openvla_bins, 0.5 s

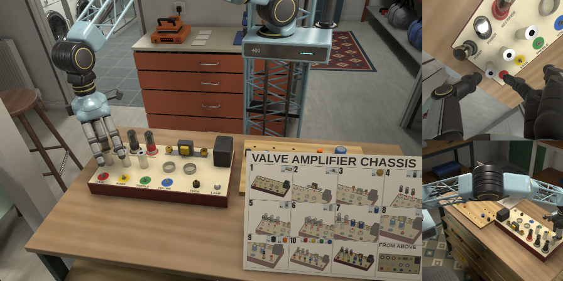R -347 6 938, 8 83 55, 50 45 -74, 45, tips 0 -35 175, 30 109 169, 0 33 178, -30 110 168. Base. Camera 708, -5 -79 -61

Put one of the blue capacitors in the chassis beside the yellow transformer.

207 101 110 128 126 126 95 128 128 128 128 136 122 128 129 128 128 134 123 128 128 128
